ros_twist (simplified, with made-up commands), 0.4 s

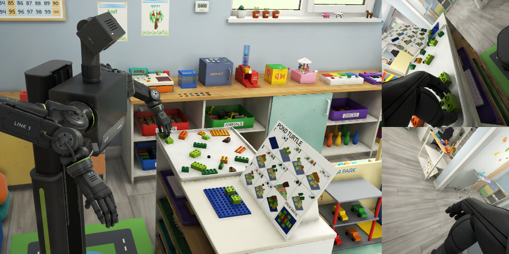R 276 -441 273, 0 0 -100, 92 -39 0, 81, tips 13 -10 103, 18 89 104, 3 90 105, -11 90 102, -24 88 86. L 137 590 24, 9 11 -99, -78 62 0, 28, tips 13 -19 105, 20 -59 106, 5 -60 105, -9 -34 55, -18 -33 50. Base. Camera 675 -1260 910, -19 90 -40, 97 23 5

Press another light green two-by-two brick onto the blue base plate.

right_twist: {linear: {x: 0.000, y: 0.000, z: 0.000}, angular: {x: 0.00, y: 0.00, z: 0.00}}
right_gripper: {position: 0.081}
right_thumb: {thumb_x: 0.000, thumb_y: 0.000, thumb_z: 0.000}
right_index: {index_x: 0.000, index_y: 0.000, index_z: 0.000}
right_middle: {middle_x: 0.000, middle_y: 0.000, middle_z: 0.000}
right_ring: {ring_x: 0.000, ring_y: 0.000, ring_z: 0.000}
right_little: {little_x: 0.000, little_y: 0.000, little_z: 0.000}
left_twist: {linear: {x: -0.001, y: 0.001, z: 0.008}, angular: {x: 0.00, y: 0.00, z: 0.00}}
left_gripper: {position: 0.011}
left_thumb: {thumb_x: 0.008, thumb_y: -0.055, thumb_z: -0.029}
left_index: {index_x: -0.005, index_y: 0.034, index_z: -0.013}
left_middle: {middle_x: -0.002, middle_y: 0.032, middle_z: -0.015}
left_ring: {ring_x: 0.000, ring_y: 0.000, ring_z: -0.005}
left_little: {little_x: 0.001, little_y: 0.000, little_z: -0.008}
cmd_vel: {linear: {x: 0.000, y: 0.000}, angular: {z: 0.000}}
